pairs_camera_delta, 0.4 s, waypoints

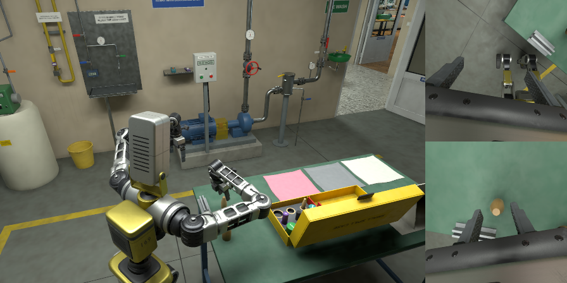R 60 281 1424, 22 76 61, 61 38 -69, 51. L -191 73 1479, 2 87 49, 62 37 -69, 110. Base. Camera 1037, -2 -87 -49

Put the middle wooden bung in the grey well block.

R: position x=+1 y=+48 z=+27 rotation rx=-0.2 ry=+0.1 rz=-0.1 grip=-3 | L: position x=+0 y=+0 z=+0 | base forward=+0 left=+0 turn_left=+0.0
